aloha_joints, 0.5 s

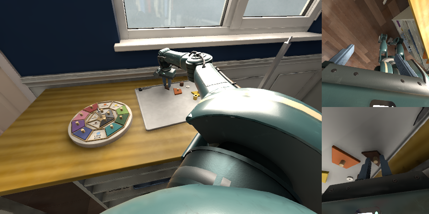R joints 88 57 -102 32 -89 75 -121, 497 -670 28, 3 -20 -98, 99 12 0, 24. L joints 12 140 24 100 -32 108 -154, 276 312 423, 0 0 -100, 0 -100 0, 110. Torso joints 374. Base. Head -52 40. Camera 81 -67 447, 47 -60 -64, -79 -61 0
[0.204, 2.435, 0.414, 1.745, -0.554, 1.880, -2.691, 1.00, 1.529, 1.003, -1.783, 0.559, -1.545, 1.308, -2.116, 0.22, 0.374, 0.000, 0.000, 0.000, -0.909, 0.699]

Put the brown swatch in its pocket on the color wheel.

[0.203, 2.435, 0.415, 1.745, -0.553, 1.881, -2.691, 1.00, 1.530, 1.004, -1.784, 0.562, -1.546, 1.308, -2.114, 0.00, 0.374, 0.000, 0.000, 0.000, -0.908, 0.698]
